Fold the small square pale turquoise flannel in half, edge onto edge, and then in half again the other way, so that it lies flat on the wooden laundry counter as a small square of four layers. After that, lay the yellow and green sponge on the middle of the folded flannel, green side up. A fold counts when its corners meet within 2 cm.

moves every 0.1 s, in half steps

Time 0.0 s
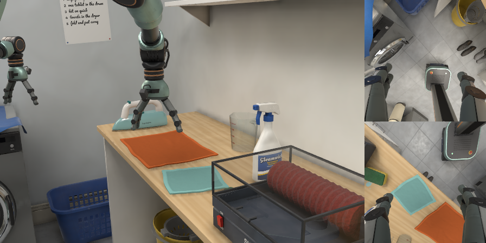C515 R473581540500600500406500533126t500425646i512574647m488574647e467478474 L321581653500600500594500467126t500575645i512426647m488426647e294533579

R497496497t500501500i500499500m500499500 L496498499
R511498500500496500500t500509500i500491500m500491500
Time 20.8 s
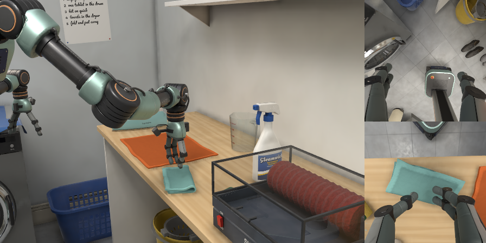C515 R487619559500600500457500590028t500477645i512522647m488522647e452550488 L320615653500600500594500467126t500575645i512426647m488426647e294567579

R511496438500534500500
R513496439500534500500
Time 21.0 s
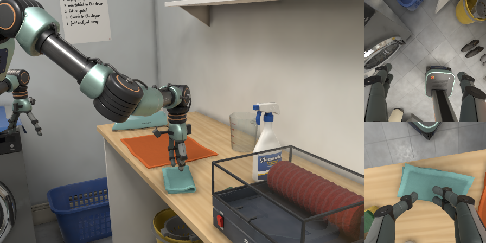C515 R489618553500600500469500595028t500477645i512522647m488522647e455544482 L320615653500600500594500467126t500575645i512426647m488426647e294567579

R512496443500530500500
R509496450500526500500
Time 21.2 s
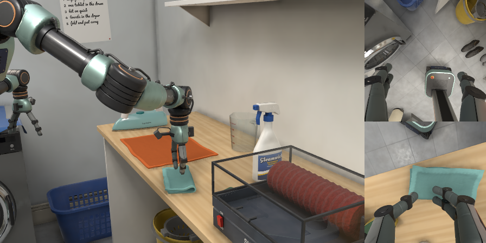C515 R490618547500600500480500598028t500477645i512522647m488522647e458537477 L321615653500600500594500467126t500575645i512426647m488426647e294567579

R506496466500518500500
R501496485500508500500
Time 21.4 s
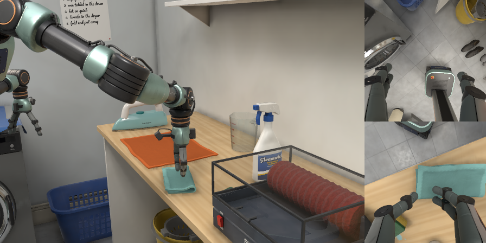C515 R491618543500600500488500599028t500477645i512522647m488522647e460532475 L321615653500600500594500467126t500575645i512426647m488426647e294567579

hold
hold
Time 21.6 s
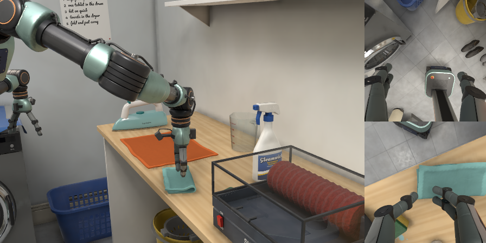C515 R491618542500600500488500599028t500477645i512522647m488522647e460532474 L320615653500600500594500467126t500575645i512426647m488426647e294567579

hold
R494508498
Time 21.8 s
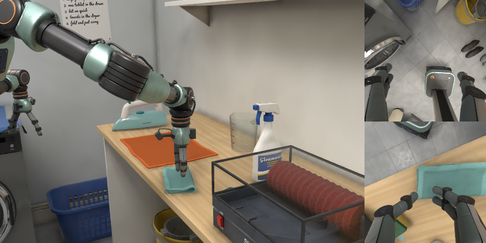C515 R491618542500600500488500599028t500477645i512522647m488522647e460532474 L320615653500600500594500467126t500575645i512426647m488426647e294567579

R487526500503500499500
R482540502
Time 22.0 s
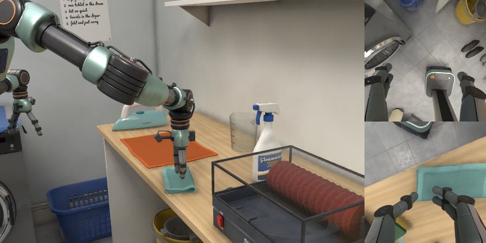C515 R490621543500600501488499599028t500477645i512522647m488522647e459535474 L320615653500600500594500467126t500575645i512426647m488426647e294567579

R484546503503500499500
R487544502
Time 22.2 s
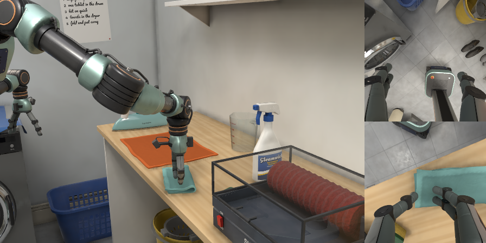C515 R489626543500600501488499599028t500477645i512522647m488522647e455540475 L320615653500600500594500467126t500575645i512426647m488426647e294567579

R491536501502500501500
R496524501
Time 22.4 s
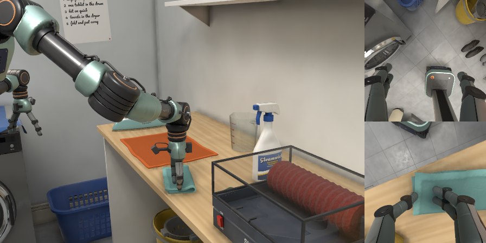C515 R488631543500600502488498599028t500477645i512522647m488522647e453544476 L320615653500600500594500467126t500575645i512426647m488426647e294567579

R498512499
R499506497
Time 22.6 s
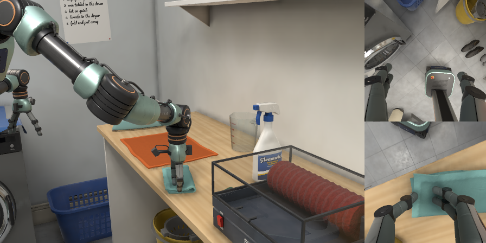C515 R488632543500600502488498599027t500477645i512522646m488521646e452546477 L320615653500600500594500467126t500575645i512426647m488426647e294567579

R499504497
R499502497m500501501
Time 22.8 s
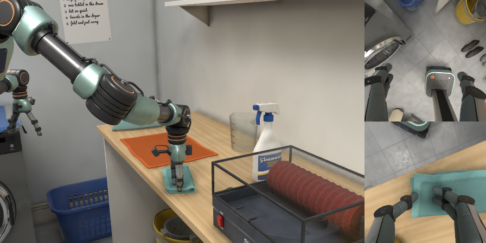C515 R488632543500600502488498599027t500477645i512522646m488521646e452546477 L320615653500600500594500467126t500575645i512426647m488426647e294567579

hold
Rm500502501
